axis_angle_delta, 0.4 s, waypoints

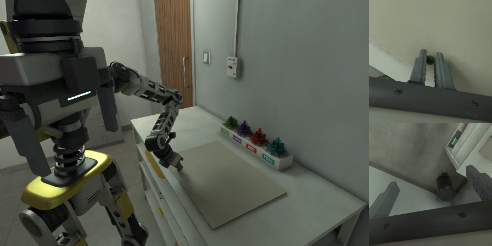R 349 -203 450, 0 0 -100, 0 100 0, 110. L 253 288 37, 18 51 -84, 94 -33 0, 14. Base. Camera 583 -373 583, -37 83 -41, 92 38 -5

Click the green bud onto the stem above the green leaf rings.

right position: 0.0 0.0 0.0
left position: 4.6 13.6 4.1; rotation: -0.03 0.03 -1.00 5.8; gripper: 0.0
base: 0.0 0.0 0.0
